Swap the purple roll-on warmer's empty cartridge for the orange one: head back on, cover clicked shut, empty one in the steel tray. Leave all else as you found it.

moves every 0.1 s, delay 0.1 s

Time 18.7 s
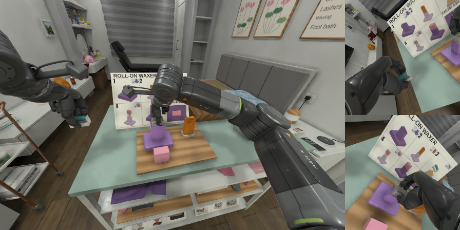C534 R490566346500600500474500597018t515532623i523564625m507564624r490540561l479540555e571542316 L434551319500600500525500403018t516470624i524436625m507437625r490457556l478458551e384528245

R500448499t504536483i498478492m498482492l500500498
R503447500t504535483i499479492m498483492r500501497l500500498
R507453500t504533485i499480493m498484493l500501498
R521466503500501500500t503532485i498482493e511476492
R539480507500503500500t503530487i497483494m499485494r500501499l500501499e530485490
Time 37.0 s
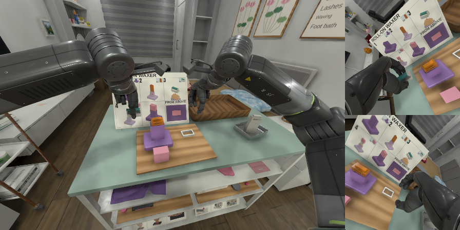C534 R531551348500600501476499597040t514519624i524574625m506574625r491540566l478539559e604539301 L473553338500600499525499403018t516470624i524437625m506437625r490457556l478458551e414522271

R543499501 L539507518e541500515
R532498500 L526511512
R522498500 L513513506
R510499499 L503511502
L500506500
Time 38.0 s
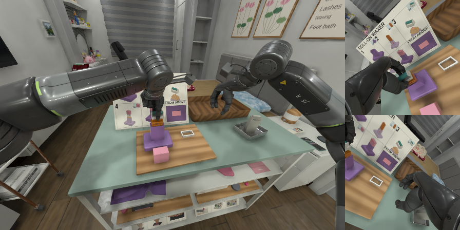C533 R552552350500600500476500597040t514519624i524574625m506574625r491540566l478539559e616543291 L490560347500600500525500403018t516470624i524437625m506437625r490457556l478458551e430525278

hold
hold
R498498499 L497498498
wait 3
R499499498
hold
L500500499500501500500
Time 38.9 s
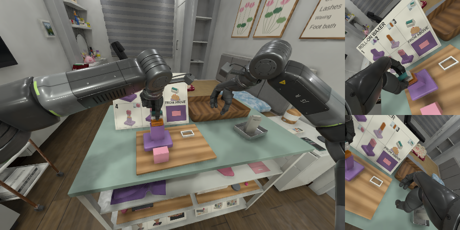C533 R552551350500600500475500597040t514519624i524574625m506574625r491540566l478539559e616543291 L489560347500600500525500403018t516470624i524437625m506437625r490457556l478458551e430525278

L500502499500503500500
L499504499500503500500
L499504499500502500500
R499498499 L499505499
L499505499
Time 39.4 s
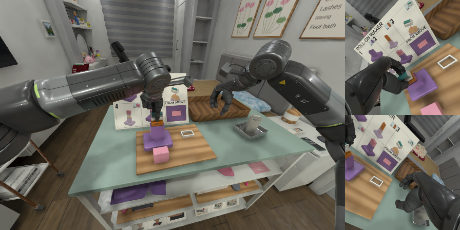C533 R552551350500600500476500597040t514519624i524574625m506574625r491540566l478539559e616543291 L489562347500600500521500402018t516470624i524437625m506437625r490457556l478458551e429527278

L499505499
L499505498
L500504498
hold
Lt502475490
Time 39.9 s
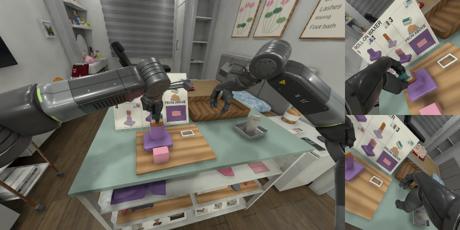C533 R552551350500600500476500597040t514519624i524574625m506574625r491540566l478539559e616543291 L489564347500600500522500402018t515470624i524437625m506437625r490457556l478458551e428528279

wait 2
Lt501487496i499507498m500506498
Lt500500501i500501500m500501500
Lt500501500i500499500m500499500
Lt500501500i500498500m500498500
Lt500501499i500497500m500497500
Lt500502500i500497500m500497500
Lt500508500i500491500m500491500r500502503l500501503
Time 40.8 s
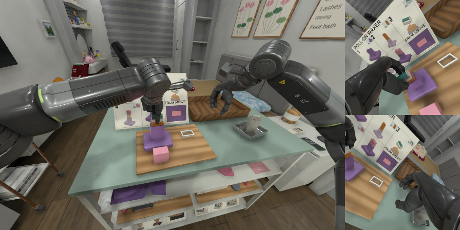C533 R552551350500600500475500597040t514519624i524574625m506574625r491540566l478539559e616543291 L489565347500600500522500402024t515473624i524434625m507434625r490457556l478458551e428528279

Lt500510500i500490500m500489500r500503504
Lr500502507l501502506
Ll500501503
L499499499r500500504l500500503
Ll500500502
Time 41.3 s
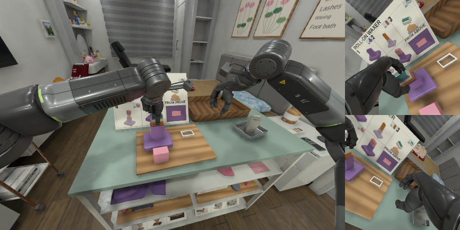C533 R552551350500600500475500597040t514519624i524574625m506574625r491540566l478539559e616543291 L489565347500600500522500402045t515483624i524424625m507423625r490460563l478460556e428528279

L499492499r500500502
L499479499r500500502
L500468496l501500501
L501464491
L504471479500499500500e504481494
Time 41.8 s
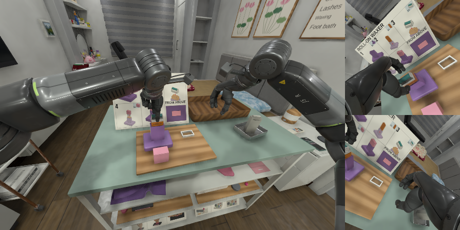C533 R552551350500600500476500597040t514519624i524574625m506574625r491540566l478539559e616543291 L490556346500600500522500402045t515483624i524423625m507423625r490460566l478460558e430523278

L508483464l500501501e495483491
L510499454500499500500
L511514453500499500500
L508531462500498500500
L505545475
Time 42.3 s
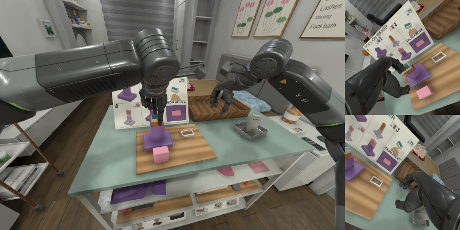C534 R552551350500600500475499597040t514519624i524574625m506574625r491540566l478539559e616543291 L494554328500600501523501403045t515483624i524423625m507423625r490460566l478461559e426520275

L502551486499498500500
L501548494e497521507
L500538497e498516505
L500527498
L500516498
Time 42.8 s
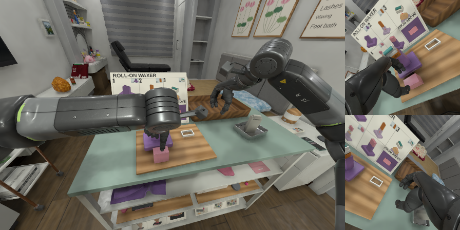C534 R552551349500600500476500597040t514519624i524574625m506574625r491540566l478539559e616543291 L495576323500600500526500403045t515483624i524423625m507423625r490460566l478461559e424529278

L499507499
hold
L499499499
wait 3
L500508499
L500518498500501499500
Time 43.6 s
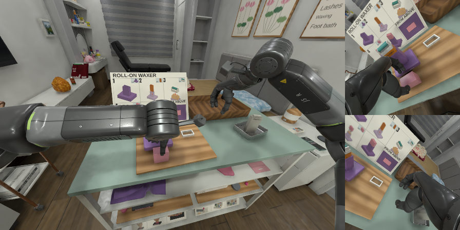C534 R552551349500600500476500597040t514519624i524574625m506574625r491540566l478539559e616543291 L495580323500600500526500403045t515483624i524423625m507423625r490460566l478461559e424531278

L499522498
L499519499
L499511499
hold
hold
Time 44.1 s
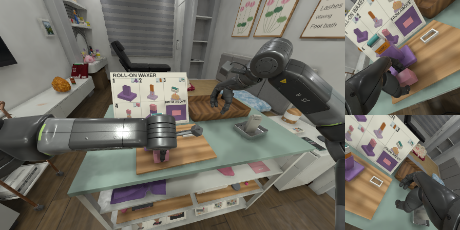C534 R552551349500600500476500597040t514519624i524574625m506574625r491540566l478539559e616543291 L495588322500600500525500403045t515483624i524423625m507423625r490460566l478461559e424536279

hold
Lt500495501i500505501m500506500
Lt500489500i500511500m500512500
Lt500488500i500512500m500512500
Lt500496499i500503499m500502499
Lt501482495i499508498m499507497r500500498l501500499
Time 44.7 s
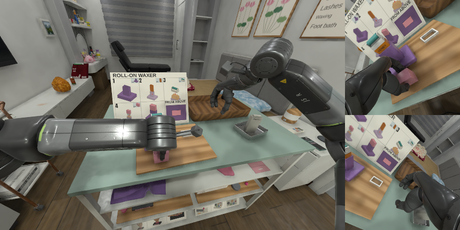C534 R552551349500600500476500597040t514519624i524574625m506574625r491540566l478539559e616543291 L495588323500600500525500403029t515476625i524432626m507432626r490460566l478461559e424536279

Lt503466487i498515495m499515493r500500497l501500497
Lt505459481i497521493m499520491
Lm499520491r500500497l501499497
L500492499t505460482i497523492m499522491r500500497l501499498
L500479499l501499498
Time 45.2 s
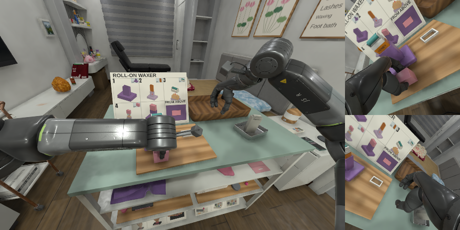C534 R552551349500600500476500597040t514519624i524574625m506574625r491540566l478539559e616543291 L495588323500600500525500403026t515472623i524432625m507432625r490460563l479461556e424536279

L499463499t505461482r500500497l500500498e502479495
L499451498t505463484i497520493m498519491l500500498e502473493
Re501498499 L499444499t504467486i497518494m498518492r500499497l500500498e504472492
L499442500t504469488i497516495m498516493l500499498e507473492
L498441504t504471489m498515494r500499498e507472491
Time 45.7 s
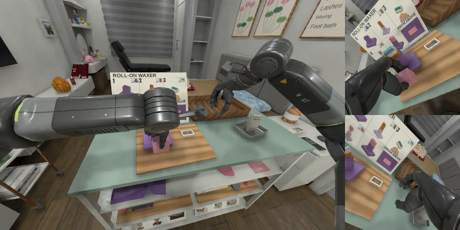C534 R552551349500600500475500597040t514519624i524574625m506574625r491540566l478539559e616542291 L495568323500600500525500403026t515473624i525433625m507432625r490459558l479460553e425523276

L497444508t504472490i497515496r500499498l500499499
L495451518m499514494l500499499
L491462530t503473491m500514495r500499499
L489475540r499499499
L488490544
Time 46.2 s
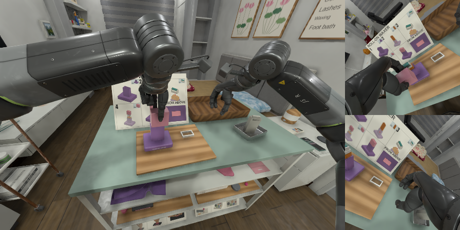C533 R552552350500600500476500597040t514519624i524574625m506574625r491540566l478539559e616542291 L493544333500600499525499403026t516474624i523432626m506433625r490458556l478458551e430516275

L489502537
L492511523
L496512511t502471490r500499500
L498509503
L499504500
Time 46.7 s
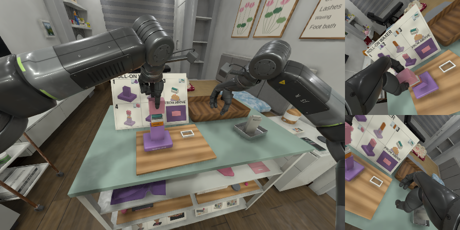C533 R551552350500600500475500597040t514519624i524574625m506574625r491540566l478539559e616542291 L489546346500600499525499403026t516474624i523433625m507433625r490458556l478458551e433519277

L499502498501500500500
hold
hold
hold
L500502499501500499500e499499499
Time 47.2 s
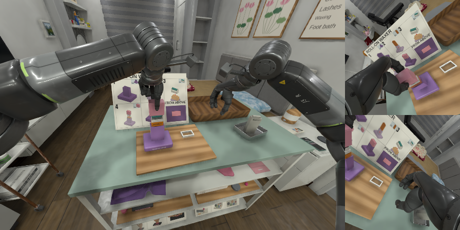C533 R552551350500600500475500597040t514519624i524574625m506574625r491540566l478539559e616542291 L489548347500600500525500403026t515474624i523433625m507433625r490457556l478458551e433520277

L500506499502501498500
L499509499501501498500
L499509499
L499509498
L499507498
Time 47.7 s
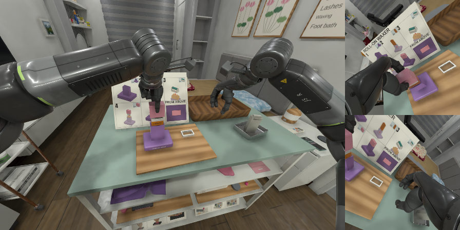C534 R552551349500600500476500597040t514519624i524574625m506574625r491540566l478539559e616542291 L490552346503600501524501403026t515474624i523433625m507433625r490457556l478458551e430522277

L499507499
L499508499
L499509498
L499508498
L500504499
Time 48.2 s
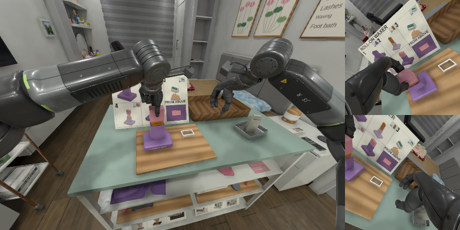C534 R552551349500600500476500597040t514519624i524574625m506574625r491540566l478539559e616542291 L489556346503600501524501403026t515474624i523433625m507433625r490457556l478458551e429524277

L500501499
hold
hold
hold
L499505498
L499511498
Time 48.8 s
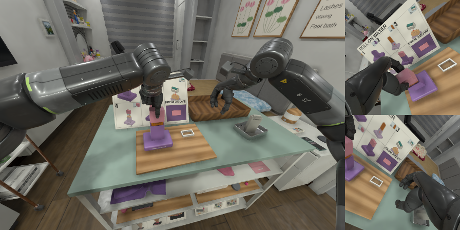C534 R552551349500600500476500597040t514519624i524574625m506574625r491540566l478539559e616542291 L489558346502600501524501403026t515474624i523433625m507433625r490457556l478458551e429525278

L499514499
L499512499
L499510499
L499512499
L499512499t502470489i499516495
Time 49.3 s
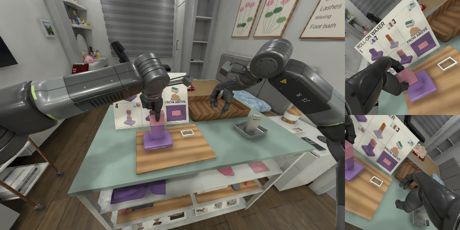C533 R552551350500600501476499597040t514519624i524574625m506574625r491540566l478539559e616542291 L489562347503600502524502403026t515474624i523433625m507433625r490457556l478458551e428527279

L499511499t504467487i498517494m499515493
L499505499t504466486m499516493
L499500499t504465486i498518494
L499497499t504463484i498519493m499518492
L499495499t505462483i498520493e503494499
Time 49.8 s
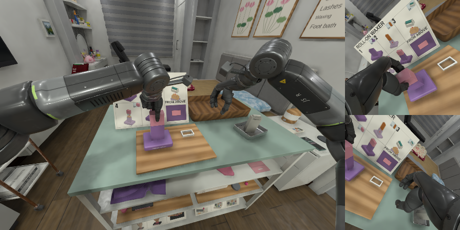C534 R552551350500600500476500597040t514519624i524574625m506574625r491540566l478539559e616542291 L489561347503600501524500403026t515474624i524433625m506433625r490457556l478458551e428527278

Lt504463484i498519494m499517493
Lt504464485i498518494
Lt504466486i498517494m499516493
Lt503468488i497516495m499515494
Lt503470489m499514494
Lt501484496i499508498m500507498
Lt501500500i501500500m501500500
Lt500501500i501499500m500499500
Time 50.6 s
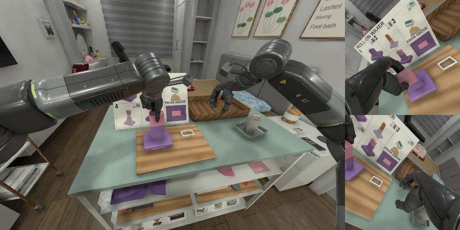C534 R552551350500600500475500597040t514519624i524574625m506574625r491540566l478539559e616542290 L489561347502600501524500403027t515475624i523433625m506433625r490457556l478458551e428526278

Lt500501500i500498500m500498500
Lt500501500i500498500m500498500
Lt500501500i500497500m500497500
Lt500508499i500492500m500492500r500502503l500501503
Lt500512500i500488500m500488500r500503504
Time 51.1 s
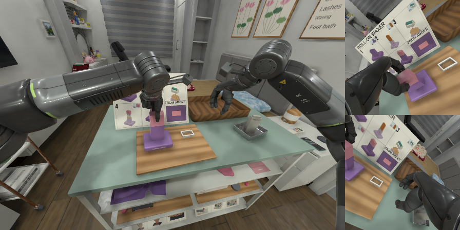C533 R552551350500600500476500597040t514519624i524574625m506574625r491540566l478539559e616542291 L489561347503600501524501403034t515478625i524429626m506429625r490457556l478458551e428526278

Lt500509500i500491500m500491500r500502506l501502506
Ll500501503
Ll500500503
Lr500500502l500500502
L500492498r500500502
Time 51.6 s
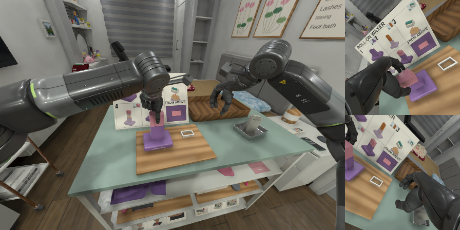C533 R552551350500600500476500597040t514519624i524574625m506574625r491540566l478539559e616542291 L489561347502600501524501403054t515488624i524419626m506419625r490460563l478460557e428526278

L500478498r500500502
L500463496r500500502l501500501
L501452491
L504454481
L507467467l500501501e500479490
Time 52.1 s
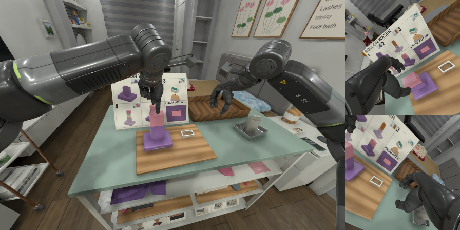C534 R552551350500600500475500597040t514519624i524574625m506574625r491540566l478539559e616542291 L490546345503600501524501403054t515488624i524419626m506419625r490460565l479460559e431521276

L509483460e494484490
L508493461
L506498471
hold
hold
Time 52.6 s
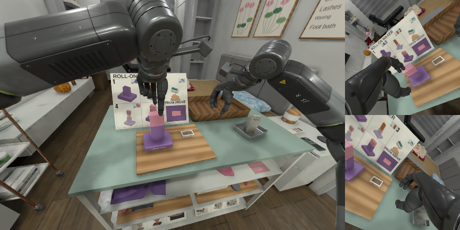C533 R552551350500600500476500597040t514519624i524574625m506574625r491540566l478539559e616542291 L494540329502600502524501403054t515488624i524419626m506419625r490460566l478461560e428513273

hold
L499499498
hold
hold
hold
